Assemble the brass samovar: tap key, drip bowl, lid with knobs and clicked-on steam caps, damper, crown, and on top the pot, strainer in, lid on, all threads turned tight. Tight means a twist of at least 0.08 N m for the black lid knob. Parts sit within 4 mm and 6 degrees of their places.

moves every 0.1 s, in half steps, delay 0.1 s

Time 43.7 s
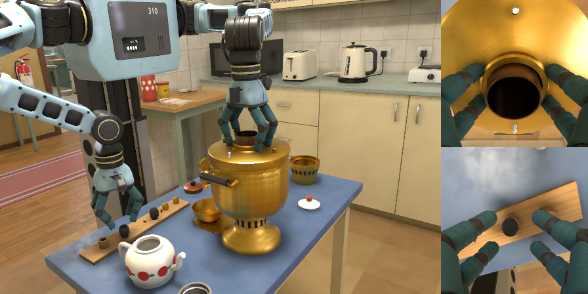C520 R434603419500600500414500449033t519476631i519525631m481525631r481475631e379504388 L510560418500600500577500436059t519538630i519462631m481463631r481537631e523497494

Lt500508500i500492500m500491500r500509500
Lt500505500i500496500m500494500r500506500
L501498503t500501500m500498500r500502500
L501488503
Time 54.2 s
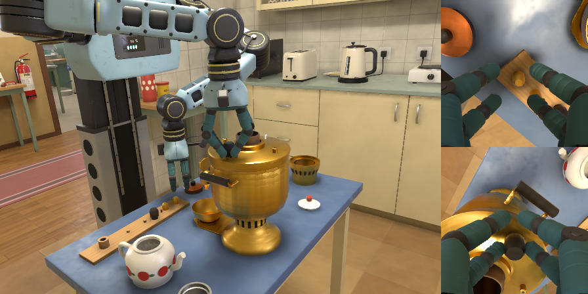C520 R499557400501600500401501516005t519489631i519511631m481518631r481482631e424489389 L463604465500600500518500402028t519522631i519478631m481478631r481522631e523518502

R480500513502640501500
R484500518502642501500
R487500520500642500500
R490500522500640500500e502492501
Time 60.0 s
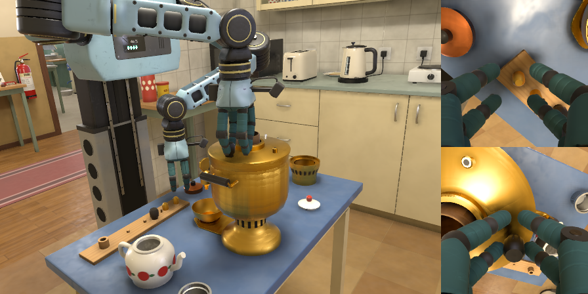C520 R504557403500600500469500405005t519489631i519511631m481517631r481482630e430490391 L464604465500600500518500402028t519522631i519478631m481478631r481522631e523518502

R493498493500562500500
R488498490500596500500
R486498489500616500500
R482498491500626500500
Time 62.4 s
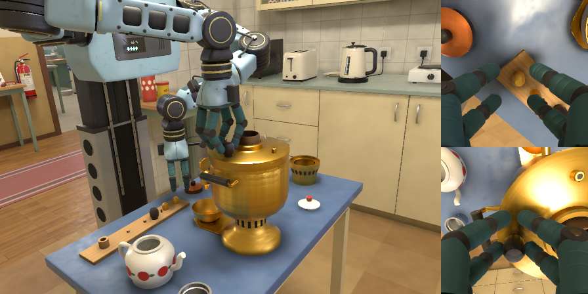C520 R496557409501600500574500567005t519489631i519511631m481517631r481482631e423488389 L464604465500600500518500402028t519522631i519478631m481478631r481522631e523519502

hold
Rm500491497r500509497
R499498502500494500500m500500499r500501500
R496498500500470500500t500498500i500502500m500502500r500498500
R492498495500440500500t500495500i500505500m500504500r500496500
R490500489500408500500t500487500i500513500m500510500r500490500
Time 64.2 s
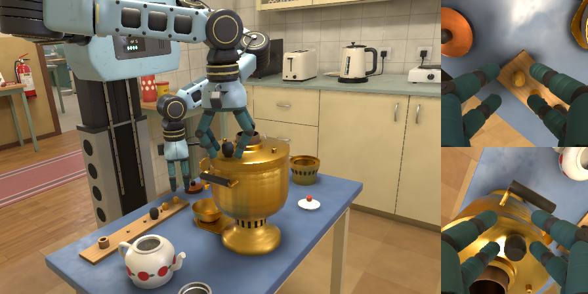C520 R499557401500600500400500506032t519476631i519524631m481524631r481476631e424490389 L464604465500600500518500402028t519522631i519478631m481478631r481522631e523518502

R518498509498368499500e522500510
R517498514498368499500e516500508
R514498516498370499500e516498508
R511498516500386500500
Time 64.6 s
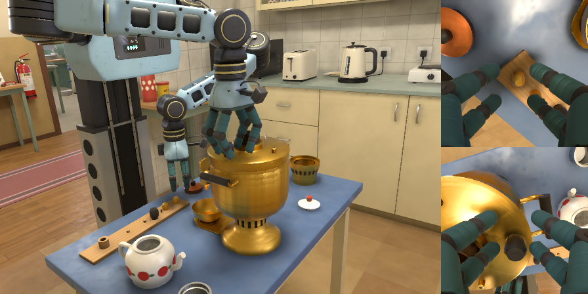C520 R503557402500600500425500434032t519476631i519524631m481524631r481476631e427490390 L464604465500600500518500402028t519522631i519478631m481478631r481522631e523518502

R507498514500406500500
R504498509500440500500
hold
hold
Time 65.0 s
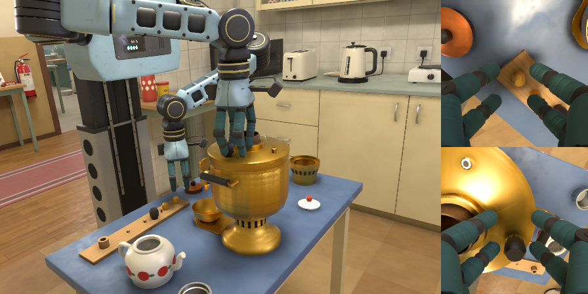C520 R504557404500600500467500405032t519476631i519524631m481524631r481476631e429490391 L464604465500600500518500402028t519522631i519478631m481478631r481522631e523518502

hold
hold
Rt500508500i500491500m500491500r500508500
Rt500513500i500489500m500483495r500517495
Ri500489500m500482494r500518494
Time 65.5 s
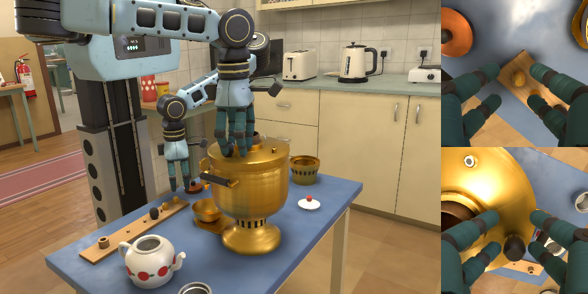C520 R504557404500600500469500405024t519480631i519520631m481520631r481480631e429490391 L464604465500600500518500402028t519522631i519478631m481478631r481522631e523518502

Ri500493500m500482493r500518493
Rm500482493r500518493
hold
hold
hold
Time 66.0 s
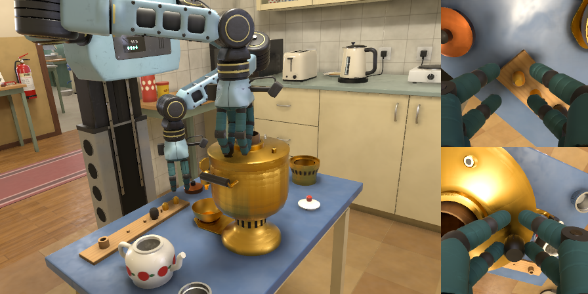C520 R504557404500600500469500405006t519489631i519511631m481517630r481482630e429490391 L464604465500600500518500402028t519522631i519478631m481478631r481522631e523518502

hold
R498498499500530500500
R494498494500562500500
R490498489500596500500
R486498489500616500500
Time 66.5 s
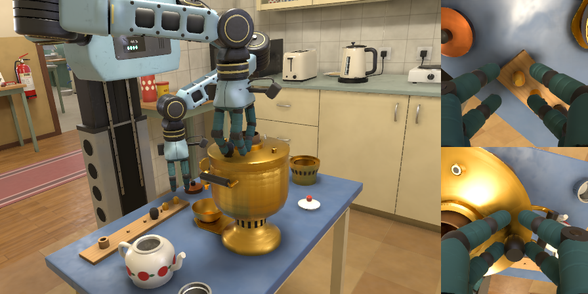C520 R503557403500600500449500414006t519489631i519511631m481517630r481482630e429490391 L464604465500600500518500402028t519522631i519478631m481478631r481522631e523518502

R483498489500626500500
R481498493500630500500
R478498498500632500500e481492493
R477498502502632501500e481494493
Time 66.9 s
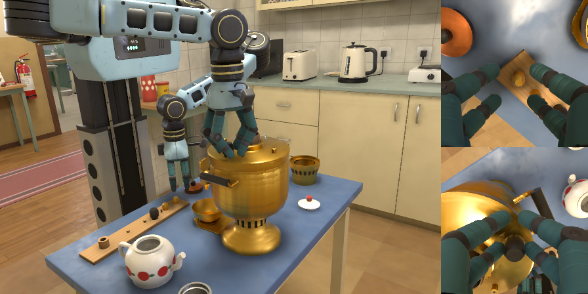C520 R501557401501600500404500471006t519489631i519511631m481517630r481482630e426490390 L463604465500600500518500402028t519522631i519478631m481478631r481522631e523518502

R478498505502632501500e483492494
R479498508502632501500
R480498513499632502500
R482498517499634502500
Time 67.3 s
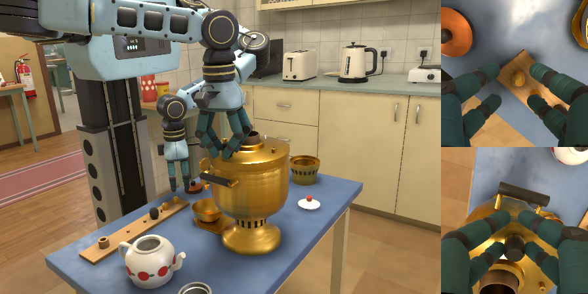C520 R497557401501600500412501548006t519489631i519511631m481517630r481482630e422489388 L463604465500600500518500402028t519522631i519478631m481478631r481522631e523518502

R485498519502634501500
R489498521502632501500
R494500525502632501500e502494501
R498498525502632501500
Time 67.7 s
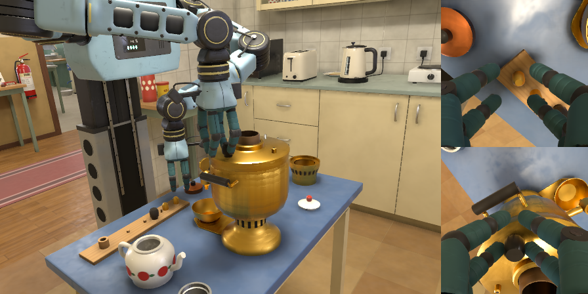C520 R495557404501600500472500596006t519489631i519511631m481517630r481482630e421489388 L463604465500600500518500402028t519522631i519478631m481478631r481522631e523518502

R501498524500632500500
R505498522500630500500
R509498520500614500500
R508498517502594501500
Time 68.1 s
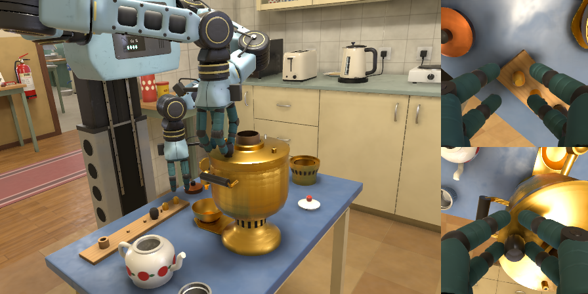C520 R495557408501600500547500588006t519489631i519511631m481517630r481482630e422488388 L464604465500600500518500402028t519522631i519478631m481478631r481522631e523518502

R505498510502560501500
hold
R500498504500510500500
hold
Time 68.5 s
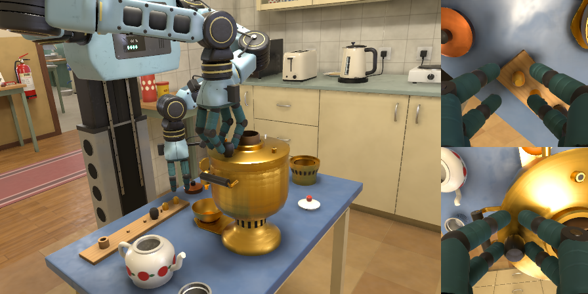C520 R496557409500600500574500567006t519489631i519511631m481517630r481482630e424488389 L464604465500600500518500402028t519522631i519478631m481478631r481522631e523518502

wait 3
Rm500491497r500509497
R499498502500494500500m500501500r500501500
R494500498500470500500t500498500i500502500m500502500r500498500
R492500495498440499500t500495500i500505500m500504500r500496500
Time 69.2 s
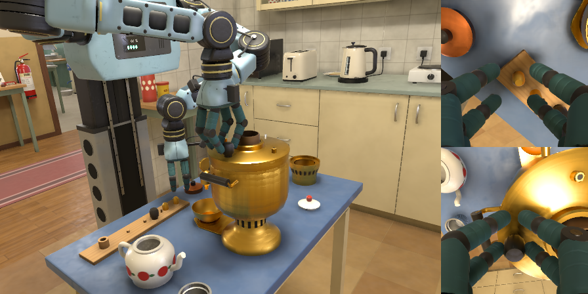C520 R496557409500600501574500567006t519489631i519511631m481518630r481481631e424488389 L464604465500600500518500402028t519522631i519478631m481478631r481522631e523518502

R490500489498406499500t500487500i500513500m500510500r500490500
R491498485500386500500t500489500m500510500e492496497
R493498481500374500500m500505500r500496500
R497498479500370500500m500497500r500503500
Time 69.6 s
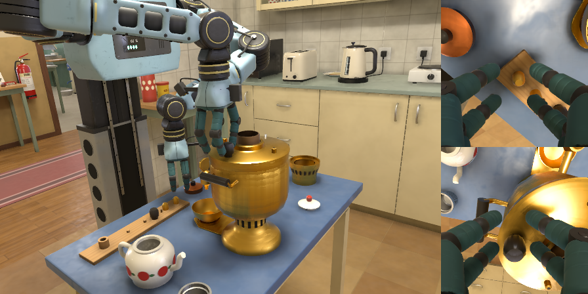C520 R495557407500600500536500593026t519478631i519521632m481526631r481474631e422488388 L463604465500600500518500402028t519522631i519478631m481478631r481522631e523518502

R501498479498368499500
R506500480498368499500
R511500483498368499500
R515498488500368500500i500499500
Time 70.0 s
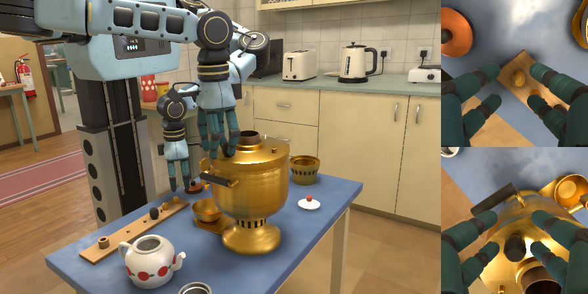C520 R495557403500600500460500591032t519476631i519524631m481524631r481476631e421489388 L463604465500600500518500402028t519522631i519478631m481478631r481522631e523518502

R518498490500368500500
R520498494498366499500e519502507
R520498498499366497500e519500507
R519498500499368497500e519500507
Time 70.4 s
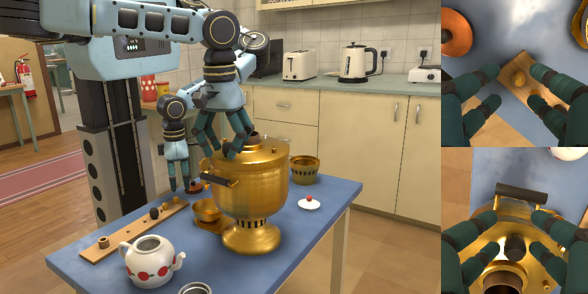C520 R498557401500600501407499536031t519476631i519524631m481523631r481477631e423490388 L464604465500600500518500402028t519522631i519478631m481478631r481522631e523518502

R520498506498368499500e522502510
R518498509498368499500e522502510
R517498514498368499500
R516498515501372498500
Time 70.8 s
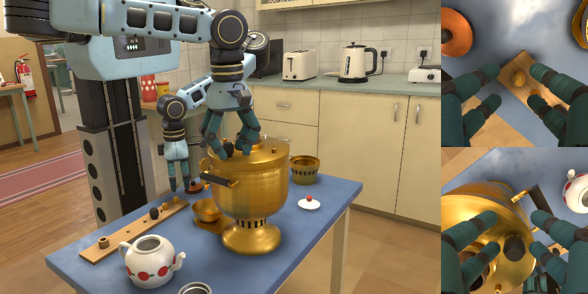C520 R501557401500600500409500459031t519476631i519523631m481523631r481477631e427490390 L463604465500600500518500402028t519522631i519478631m481478631r481522631e523518502

R511500516501386498500
R507500514500406500500
R502498511498440499500
R501498506
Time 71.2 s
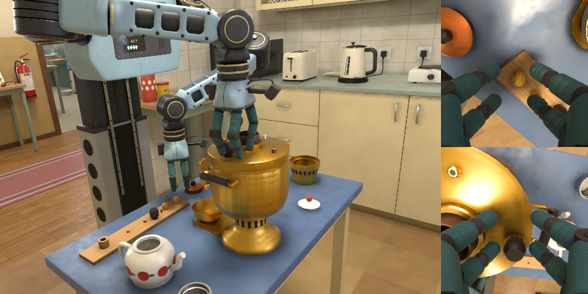C520 R504557403500600501457500410031t519476631i519523631m481523631r481477631e429490391 L464604465500600500518500402028t519522631i519478631m481478631r481522631e523518502

hold
hold
hold
Rt500508500i500492500m500492501r500508501
R498498503500500500500t500513500i500489500m500483496r500517496
